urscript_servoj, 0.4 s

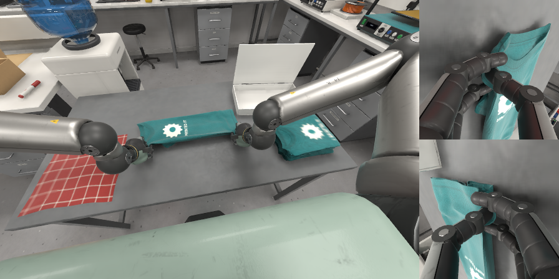R joints 108 44 -125 140 -67 -48 1, 485 -205 806, 64 -1 -77, -77 -1 -64, 0, tips 0 -4 142, 23 -11 140, 0 11 148, -23 -3 143. L joints 108 44 -124 141 -68 -48 3, 481 202 809, 64 0 -77, 77 1 64, 0, tips 0 4 144, 23 12 140, 0 -14 149, -23 0 144. Torso joints 602. Base. Head -10 55. Camera 125 -12 1318, 56 -10 -82, -17 -98 0
servoj([1.8801, 0.7627, -2.1780, 2.4436, -1.1682, -0.8419, 0.0137]) # right
rq_move(255) # right
set_thumb([0.000, -0.004, 0.142]) # right
set_index([0.023, -0.011, 0.140]) # right
set_middle([0.000, 0.011, 0.148]) # right
set_ring([-0.023, -0.003, 0.143]) # right
servoj([1.8820, 0.7631, -2.1686, 2.4612, -1.1826, -0.8414, 0.0484]) # left
rq_move(255) # left
set_thumb([0.000, 0.004, 0.144]) # left
set_index([0.023, 0.012, 0.140]) # left
set_middle([0.000, -0.014, 0.149]) # left
set_ring([-0.023, 0.000, 0.144]) # left
set_torso([0.602])
set_base([0.000, 0.000, 0.0000])
set_head([-0.1745, 0.9605])

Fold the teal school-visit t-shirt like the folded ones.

servoj([1.9184, 0.7785, -2.1498, 2.4363, -1.1772, -0.7719, -0.0058]) # right
set_thumb([0.000, 0.013, 0.131]) # right
set_index([0.023, -0.012, 0.139]) # right
set_middle([0.000, -0.008, 0.140]) # right
set_ring([-0.023, -0.008, 0.140]) # right
servoj([1.9197, 0.7767, -2.1402, 2.4515, -1.1924, -0.7700, 0.0278]) # left
set_thumb([0.000, -0.018, 0.130]) # left
set_middle([0.000, 0.007, 0.140]) # left
set_ring([-0.023, 0.008, 0.140]) # left
set_base([0.000, 0.000, -0.0001])
